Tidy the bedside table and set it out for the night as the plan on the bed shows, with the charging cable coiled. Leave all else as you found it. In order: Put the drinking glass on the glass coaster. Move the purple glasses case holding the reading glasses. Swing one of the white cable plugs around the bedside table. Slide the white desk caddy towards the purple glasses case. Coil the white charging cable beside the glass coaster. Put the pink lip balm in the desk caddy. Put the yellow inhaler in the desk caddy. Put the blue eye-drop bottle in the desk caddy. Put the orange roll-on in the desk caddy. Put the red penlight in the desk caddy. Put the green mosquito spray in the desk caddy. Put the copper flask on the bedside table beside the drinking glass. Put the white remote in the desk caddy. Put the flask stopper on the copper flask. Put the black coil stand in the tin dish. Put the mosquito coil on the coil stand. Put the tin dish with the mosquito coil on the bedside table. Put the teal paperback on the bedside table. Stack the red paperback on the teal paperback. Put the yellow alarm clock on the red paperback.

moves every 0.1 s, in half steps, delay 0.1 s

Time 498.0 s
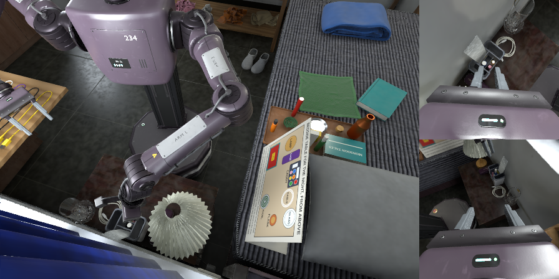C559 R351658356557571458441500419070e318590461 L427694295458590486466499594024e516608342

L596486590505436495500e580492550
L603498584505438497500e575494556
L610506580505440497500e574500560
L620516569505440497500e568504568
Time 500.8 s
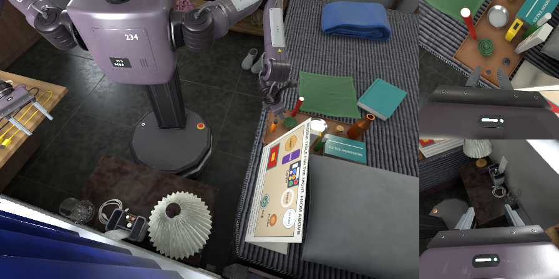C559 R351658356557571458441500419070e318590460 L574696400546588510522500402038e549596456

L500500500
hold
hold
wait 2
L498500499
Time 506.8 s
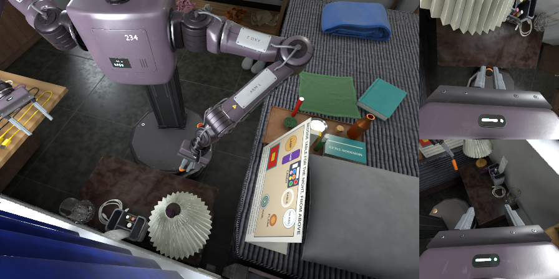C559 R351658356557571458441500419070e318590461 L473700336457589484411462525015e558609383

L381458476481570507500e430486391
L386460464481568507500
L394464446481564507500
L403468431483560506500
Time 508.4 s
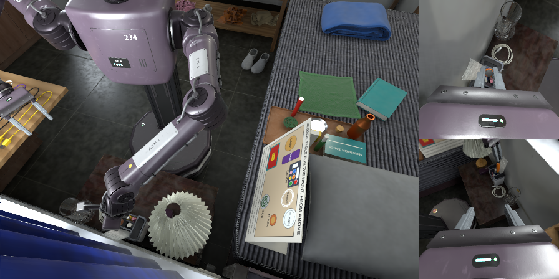C559 R351658356557571458441500419070e318589461 L411699289453588498496500600015e496607337

hold
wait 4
L505496503
hold
hold
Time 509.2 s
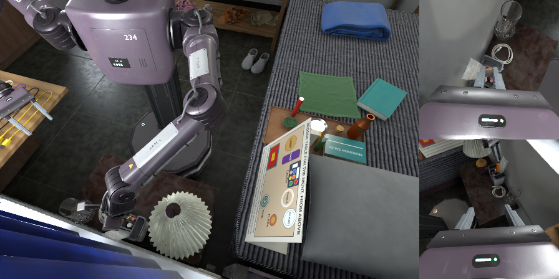C559 R351658356557571458441500419070e318589461 L412699289453588498496500600015e497607337

hold
L501504504
L501510506
L504510507
L504510507
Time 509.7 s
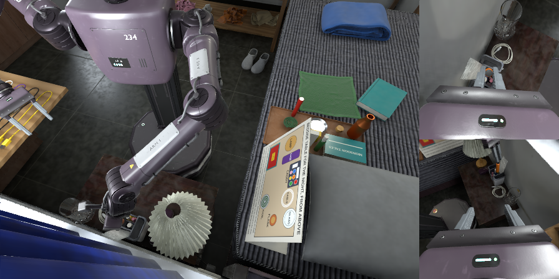C559 R351658356557571458441500419070e318589461 L412700289453588498495500600015e497607337

L503516505
L502524501
L500524498
L499522494
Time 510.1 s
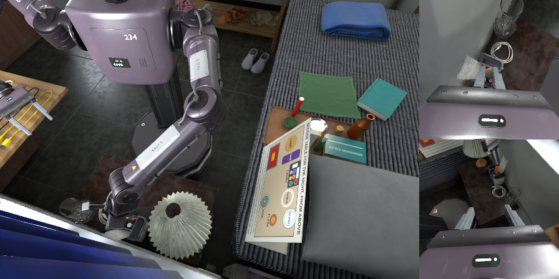C559 R351658356557571458441500419070e318589461 L412704290453588498496500600015e496610337

L499528496
L502534500
L502542501
L501548504
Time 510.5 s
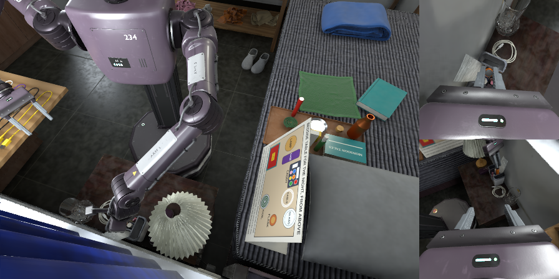C559 R351658356557571458441500419070e318589461 L412711289453588498495500600015e494614338

L501544504
L500534502500500500515
L502518501500500500509
L502504501
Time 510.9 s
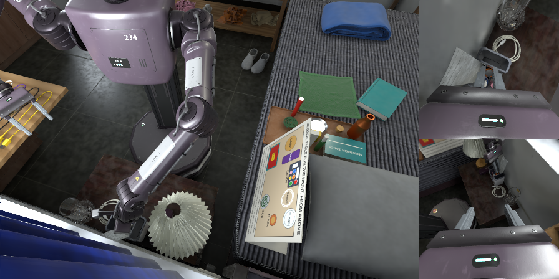C559 R351658356557571458441500419070e318589461 L412720289453588498496500600015e490620338

hold
hold
hold
hold
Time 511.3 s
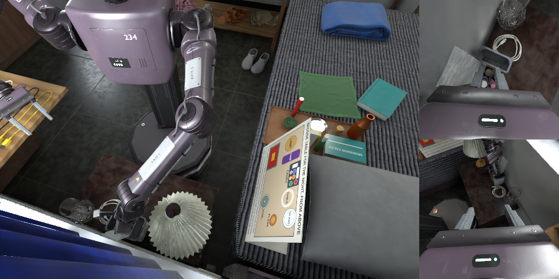C559 R351658356557571458441500419070e318589461 L412721289453588498495500600024e490620338

hold
L500482502
L500462502
L502434500
L503412505502498500500
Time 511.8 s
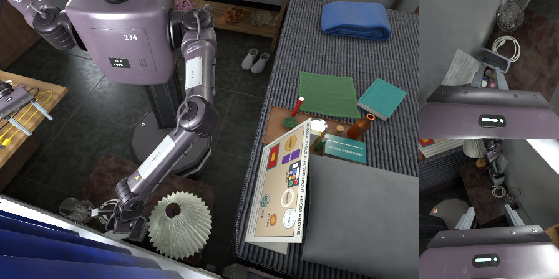C559 R351658356557571458441500419070e318589461 L412717289453588498495500600024e492618338

L512396524511486502500
L520396549520476505521e567444506
L532414581533474510500e584466516
L543440609544472512500
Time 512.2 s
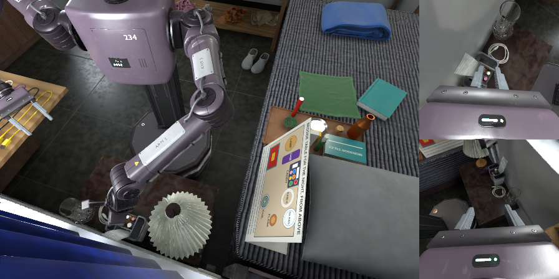C559 R351658356557571458441500419070e318589461 L414696294452588499486493599024e503606338

L559466615542464510500
L575488611534456506500
L589508602529448499500
L598520589523442494500
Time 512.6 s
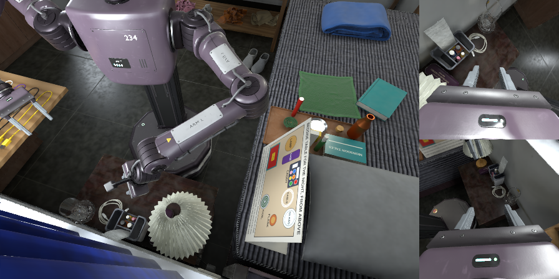C559 R351658356557571458441500419070e318590461 L424687315445583510465467588045e528607348

L607534575520438491500
L612544561518438489500e581508595
L616550552516436488500e569502598
L618552545516436488500
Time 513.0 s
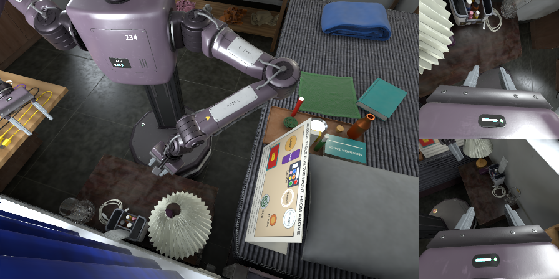C559 R351658356557571458441500419070e318590461 L450694334448585497426457552045e549610368

L622554542514434488500
L622556542513434486500
L622554542515432486500
L622550544515430486500
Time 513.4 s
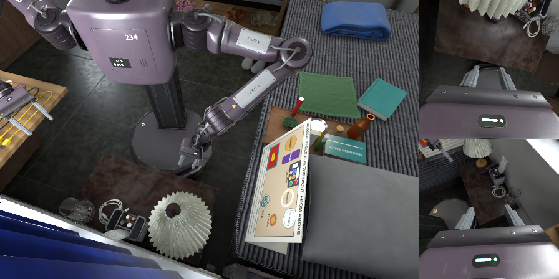C559 R351658356557571458441500419070e318589460 L477706343462591483408462503045e561611391

L622546552515430486500
L620538559516430488500
L619530568516428488500
L618520576518428487500e499476579
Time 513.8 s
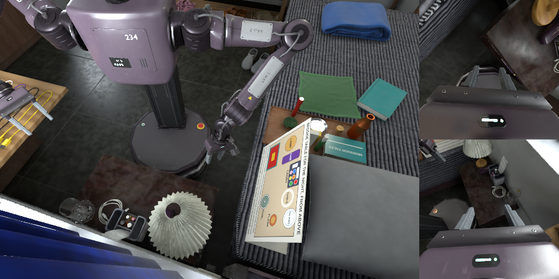C559 R351658356557571458441500419070e318589460 L501716353480596479414472456045e564607409

L613508583520430489500e493478580
L606496589520432489500e485476582
L601484595521434487500
L596472598521438487500
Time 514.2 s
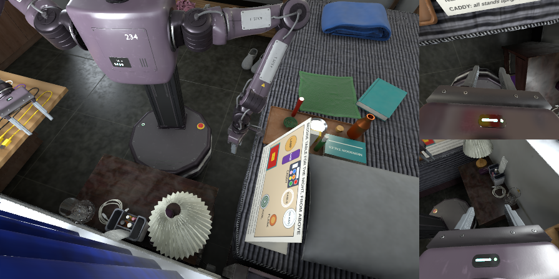C559 R351658356557571458441500419070e318589460 L529719372500599489455490411045e562601428

L594462596521444487500
L596454596521450485500e470472563
L598450589518456481500e469476557
L600446582515462478500e469474549
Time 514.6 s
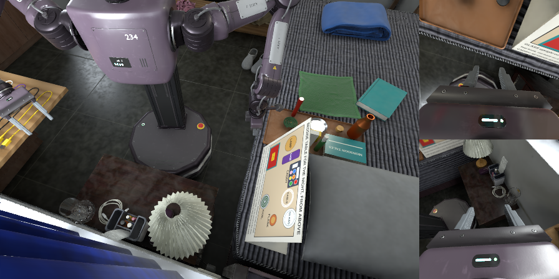C559 R351658356557571458441500419070e318589460 L548712391511599505493506400045e556594444

L604442573512470474500e470472538
L608438564507478471500e469470534
L613436557504482466500e467472535
L612440555502484465500e470476530
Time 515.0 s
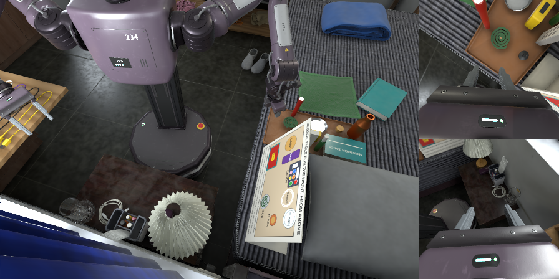C559 R351658356557571458441500419070e318590460 L571700408525595519522514403045e549588454

L605454550498482467500e477486522
L593470543497480470500e488494511
L565488531496482476500e499504502
L537500518498486484500
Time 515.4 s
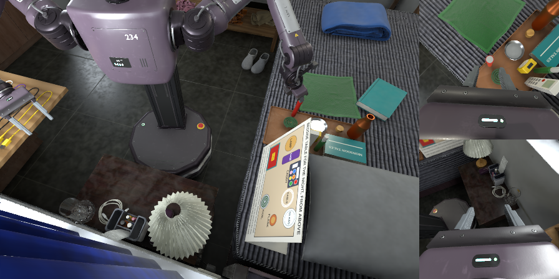C559 R351658356557571458441500419070e318590460 L598688420546585524540505408045e544585459

L516504508498492492500
L507502504499496496500
hold
hold
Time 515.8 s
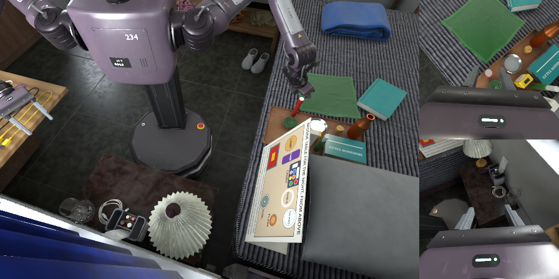C559 R351658356557571458441500419070e318590460 L603688423551582527547500412045e544585459

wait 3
L498500499
hold
L498500499
hold
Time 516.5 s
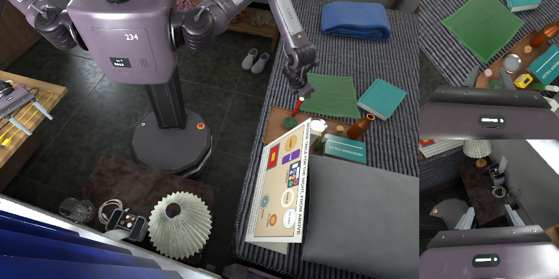C559 R351658356557571458441500419070e318590460 L603688423551582527547500412045e545585458

hold
L500510502500498500500
L503524503
L505536503
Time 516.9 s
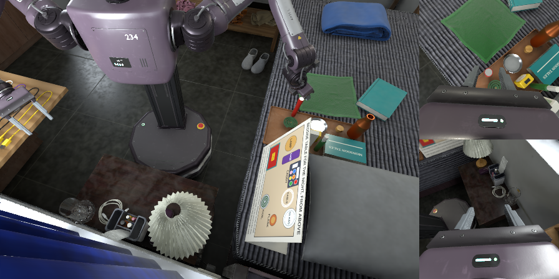C559 R351658356557571458441500419070e318590460 L603690423551582527547500412045e545586458

L503544503
L500540500e514518488
L500528500e509516494
L500512500
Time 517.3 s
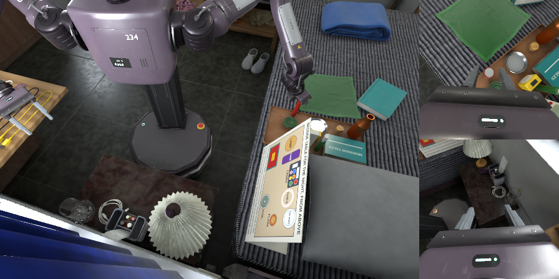C559 R351658356557571458441500419070e318590460 L604698423551582527548500412045e548589455

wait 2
L498498500500500500469
hold
L500500500
hold
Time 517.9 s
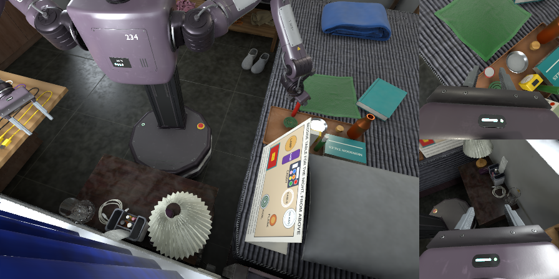C559 R351658356557571458441500419070e318590460 L604700423551582527548500412045e549590454

hold
hold
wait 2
L498496500
L498488500
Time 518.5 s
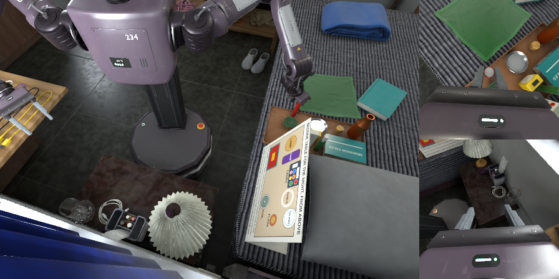C559 R351658356557571458441500419070e318590460 L604700423551582527548500412023e549590454

L500476500
L500462502
L498454500
L498460500
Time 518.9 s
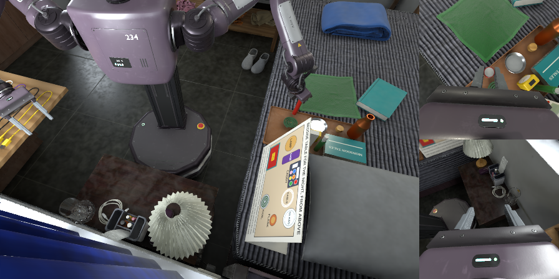C559 R351658356557571458441500419070e318590460 L604695423551582527548500412023e547588456

L500470500e490494511
hold
L500496500
hold
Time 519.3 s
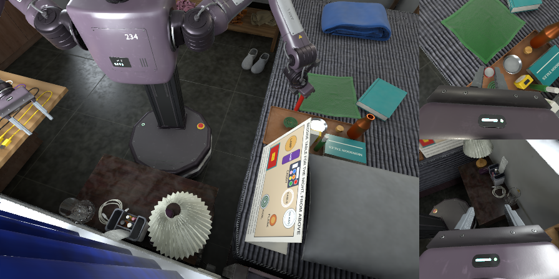C559 R351658356557571458441500419070e318589460 L604689423551582527548500412023e545586458

hold
L494490491501508504500
L485482479502518508500
L469476458504530516500
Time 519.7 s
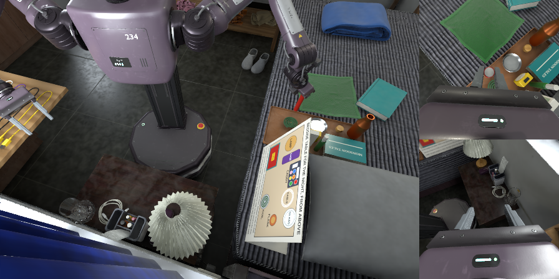C559 R351658356557571458441500419070e318589460 L603688422550583525544501410023e545585458

L452478438506538525500
L431492418507542535500e518502479
L415506405506542542500e531516468
L407512405500544543500e529518468
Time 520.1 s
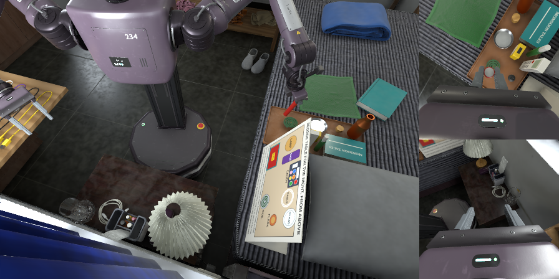C559 R351658356557571458441500419070e318589460 L593684409540590517519511402023e545583457

L402514411494548543500e521516476
L402512419488552536500e511516493
L401510423482558527500e501514506
L395508425477560522500e498514509
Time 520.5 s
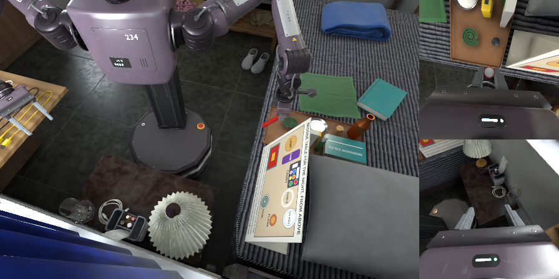C559 R351658356557571458441500419070e318590460 L572687390515599505479508403023e550587452

L391504424476558520500e504516499
L392502419479552515500e517520484
L395500415480546511500e526526465
L405502406482540511500e537530440
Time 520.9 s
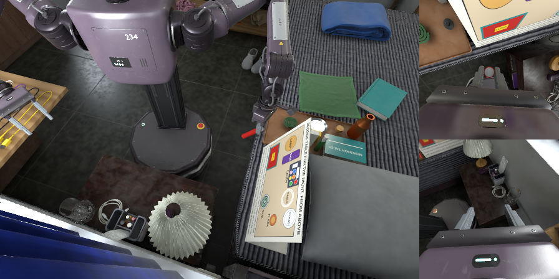C559 R351658356557571458441500419070e318590460 L545689371497599484436486424023e552590450

L417502397484538510500e543532422
L428496390483540508500e539534406
L430490390483542508500e532534402
L420484400483544508500
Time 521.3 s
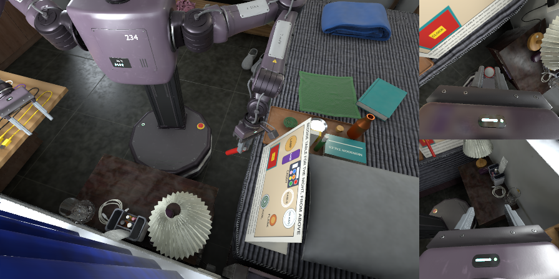C559 R351658356557571458441500419070e318590460 L527688348484596476418473450023e560597434

L403482415483546508500
L386488439485544508500
L377496460485542508500
L373498476487538507500
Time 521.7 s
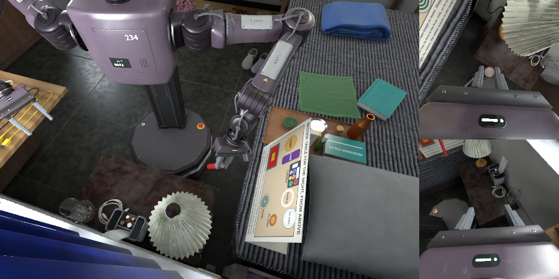C559 R351658356557571458441500419070e318590460 L504686331469591473408464483023e564604413

L370498489489534505500
L368494499489530505500
L369488505491526506500e477522413
L371486503491524506500e464520404
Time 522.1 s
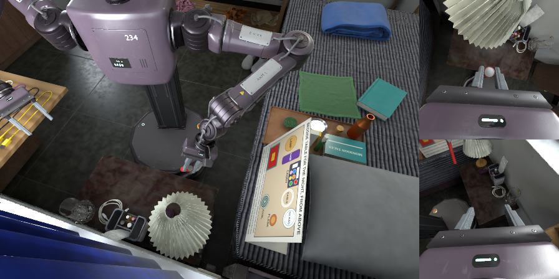C559 R351658356557571458441500419070e318590461 L475686329459588475409460510023e561610394

L372484492491522504500e452522395
L375484477492518502500e437526388
L381486459490514500500e423518389
L389488441489508498500
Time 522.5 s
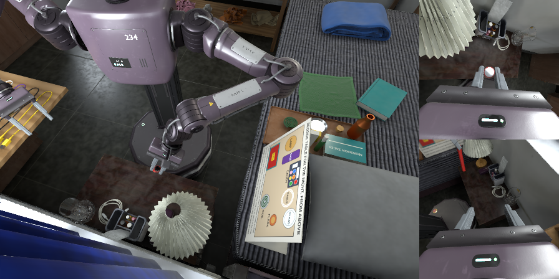C559 R351658356557571458441500419070e318589460 L446683325453585477413459527023e551615371

L398488428489506497500
L406492418485502491500
L412500410480496484500
L418508407473492476500
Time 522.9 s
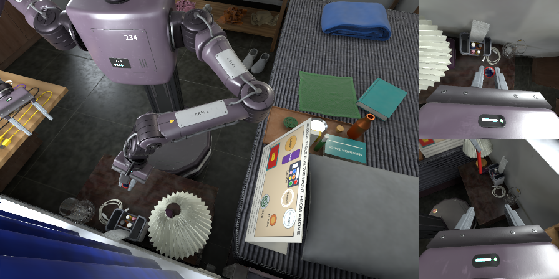C559 R351658356557571458441500419070e318589461 L423682309457585470412467533023e529617350

L424518409470488470500
L437526419472488472500
L452534438478492477500
L472530460484496485500
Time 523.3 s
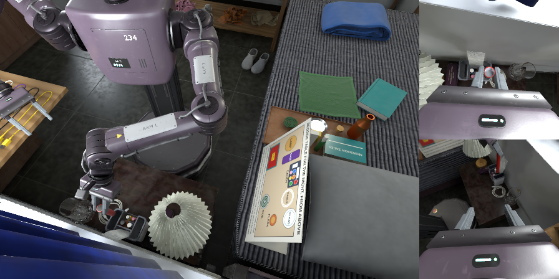C559 R351658356557571458441500419070e318589461 L407687290477584451405492531023e499615338

L488524478492498492500
L500514490497498497500
L501506496498498499500
hold
